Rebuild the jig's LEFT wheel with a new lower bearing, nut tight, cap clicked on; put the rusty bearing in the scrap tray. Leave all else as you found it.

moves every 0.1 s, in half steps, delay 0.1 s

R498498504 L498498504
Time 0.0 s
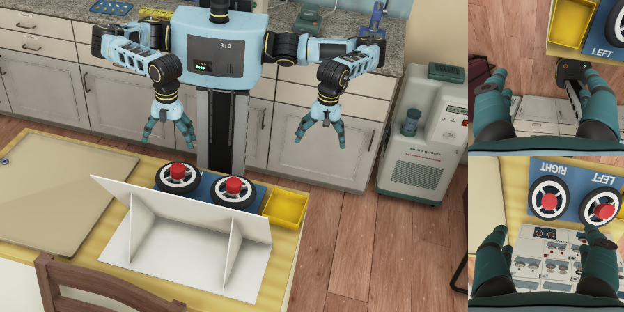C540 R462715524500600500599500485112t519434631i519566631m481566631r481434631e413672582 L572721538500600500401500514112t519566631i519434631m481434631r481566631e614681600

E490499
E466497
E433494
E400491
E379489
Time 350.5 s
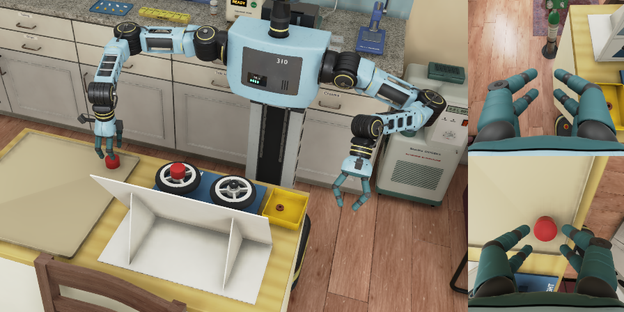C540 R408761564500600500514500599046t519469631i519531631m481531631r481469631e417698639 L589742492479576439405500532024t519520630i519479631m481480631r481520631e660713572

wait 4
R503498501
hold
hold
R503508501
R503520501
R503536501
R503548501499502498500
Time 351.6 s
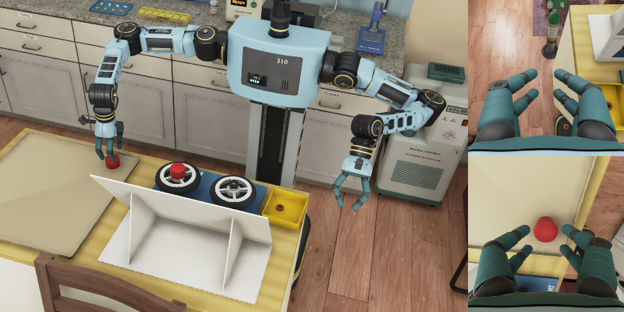C540 R408762564500600500514500599046t519469631i519531631m481531631r481469631e417698639 L589742492479576439405500532024t519520630i519479631m481480631r481520631e660713572

R502546499
R503540501
hold
R501512502
hold
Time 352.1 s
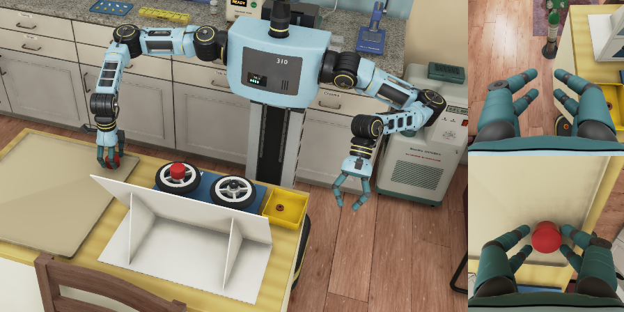C540 R409770563501600500515500599046t519469631i519531631m481531631r481469631e417700638 L589742492479576439405500532024t519520630i519479631m481480631r481520631e660713572

hold
hold
R501498502t500505500i500495500m500495500r500505500
hold
Rt500505500i500495500m500495500r500505500
Rt500505500i500495500m500494500r500505500
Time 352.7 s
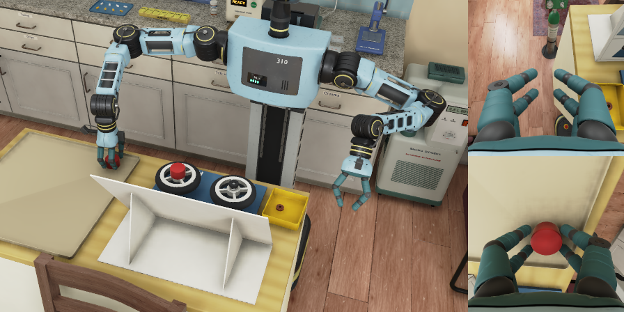C540 R409771563501600500515500599040t519472631i519528631m481528631r481472631e417700638 L589742492479576439405500532024t519520630i519479631m481480631r481520631e660713572

Rt500505500i500495500m500494500r500505500
Rt500505500i500495500m500494500r500505500
Rt500499500i500500499m500499500r500505500
Rt500507498i500489497m500489496r500510497
Rt500520492i500469487m500469486r500529487
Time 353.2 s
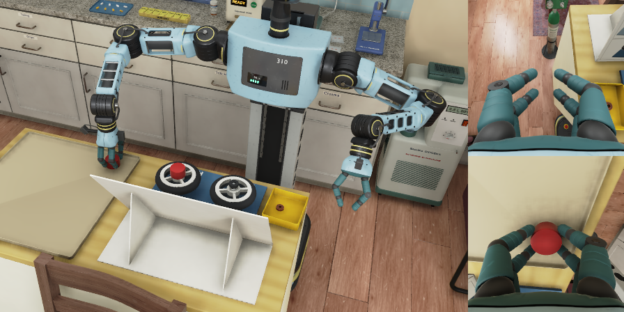C540 R409771563501600500515500599033t519476631i519525631m481524632r481477631e417700638 L589742492479576439405500532024t519520630i519479631m481480631r481520631e660713572

Rt500525489i500462481m500463480r500535481
Ri500464482m500465482r500534482
Rr500533483
Rt499522491r500532484
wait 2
R501486502
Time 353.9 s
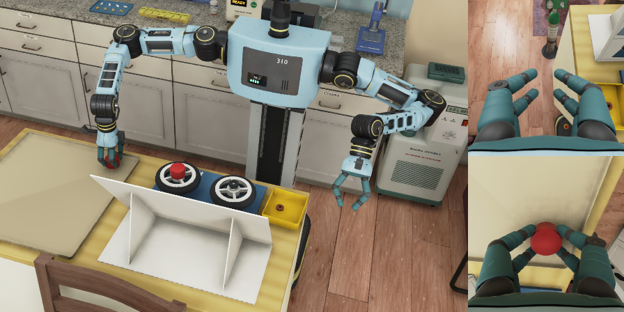C540 R409771563501600500515500599028t519479630i519523631m481520630r481480630e417700638 L589742492479576439405500532024t519520630i519479631m481480631r481520631e660713572

R503470501
R506444498
R514420496
R530398491
R548386482t499525489i500460478m500462478r500536480
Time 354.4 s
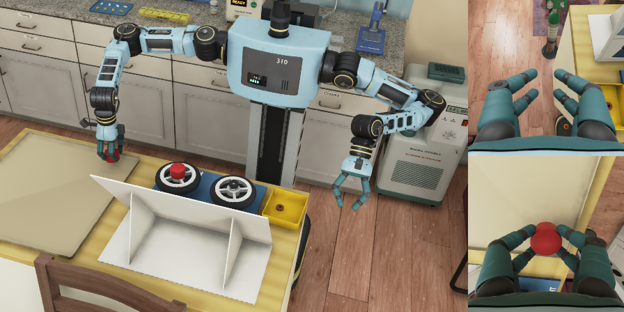C540 R410762563501600500515500599028t519479630i519523631m481520630r481480630e417699639 L589742492479576439405500532024t519520630i519479631m481480631r481520631e660713572

R573390470t499528487i500457474m500459474r500540476
R594404462t499531484i500454469m500456469r500543471
R613430455e496498437
R626452449
R633474445m500456470
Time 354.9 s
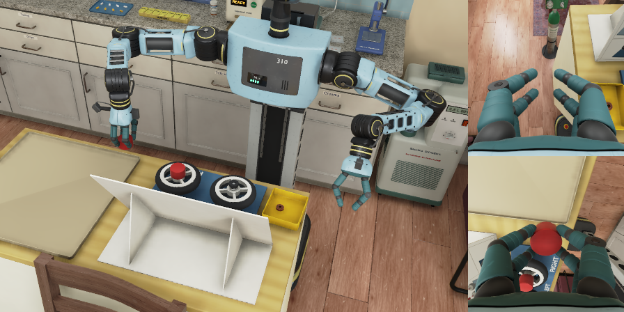C540 R426743556500600500515500599027t520479630i519523630m481520630r481480630e416698633 L589742492479576439405500532024t519520630i519479631m481480631r481520631e660713572

R636486442
R637494444
R637498444
R637498444
R637498444
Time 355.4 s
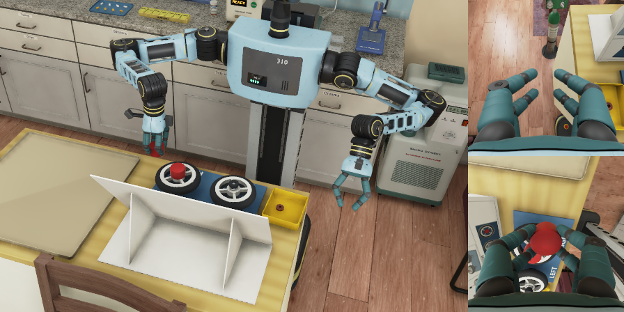C540 R452741544500600500515500599027t520479630i519523630m481520630r481480630e418700614 L589742492479576439405500532024t519520630i519479631m481480631r481520631e660713572

R637498444
R637498444
R637498444
R637500444
R637502444
